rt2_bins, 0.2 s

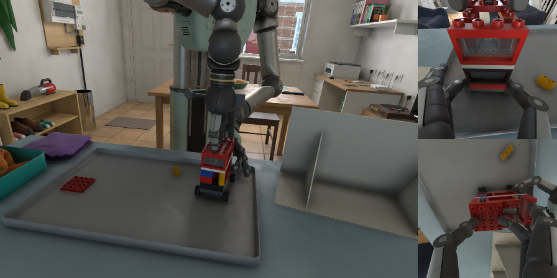R 513 -288 162, 1 -1 -100, -68 74 -1, 36, tips 0 -26 144, 23 78 145, 0 27 145, -23 78 145. L 452 -221 48, 62 -65 -43, -74 -66 -7, 58, tips 0 39 145, 23 -77 145, 0 -36 147, -23 -78 145. Base. Camera 984 -638 410, -76 52 -38, 54 84 6

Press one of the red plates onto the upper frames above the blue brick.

0 129 128 134 128 128 128 213 128 128 128 128 128 128 128 128 128 128 128 128 129 128 128 128 128 128 168 128 128 128 128 128 128 128 128 128 128 128 128 128 128 128
